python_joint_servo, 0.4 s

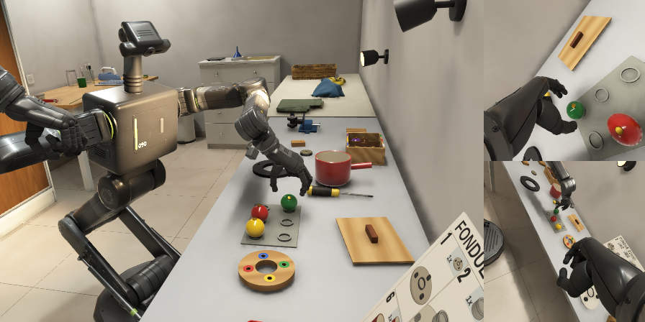R joints 111 81 -53 84 117 -110 -36, 384 -468 1082, 0 0 -100, 57 82 0, 1, tips 18 34 107, 19 59 108, 7 43 74, -10 40 66, -22 39 60. L joints 109 6 -100 71 66 -92 82, 617 31 861, -12 18 -98, -93 -36 5, 63, tips 16 -8 125, 24 -85 125, 6 -86 126, -10 -40 66, -22 -39 59. Torso joints 169. Base. Camera 1051 -826 1316, -53 77 -35, 83 55 -5
right.servo_j([1.929, 1.419, -0.931, 1.466, 2.037, -1.912, -0.632])
right.gripper.move(0.001)
right.move_thumb(0.018, 0.034, 0.107)
right.move_index(0.019, 0.059, 0.108)
right.move_middle(0.007, 0.043, 0.074)
right.move_ring(-0.010, 0.040, 0.066)
right.move_little(-0.022, 0.039, 0.060)
left.servo_j([1.911, 0.102, -1.745, 1.242, 1.156, -1.613, 1.428])
left.gripper.move(0.063)
left.move_thumb(0.016, -0.008, 0.125)
left.move_index(0.024, -0.085, 0.125)
left.move_middle(0.006, -0.086, 0.126)
left.move_ring(-0.010, -0.040, 0.066)
left.move_little(-0.022, -0.039, 0.059)
torso.move(0.169)
base.move(0.000, 0.000, 0.000)

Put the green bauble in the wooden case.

right.servo_j([1.930, 1.418, -0.930, 1.466, 2.038, -1.912, -0.631])
right.move_thumb(0.018, 0.035, 0.107)
right.move_index(0.019, 0.058, 0.108)
right.move_middle(0.006, 0.043, 0.073)
right.move_little(-0.021, 0.039, 0.060)
left.servo_j([1.857, 0.105, -1.788, 1.255, 1.126, -1.583, 1.461])
left.gripper.move(0.062)
left.move_ring(-0.010, -0.040, 0.065)
left.move_little(-0.021, -0.039, 0.058)
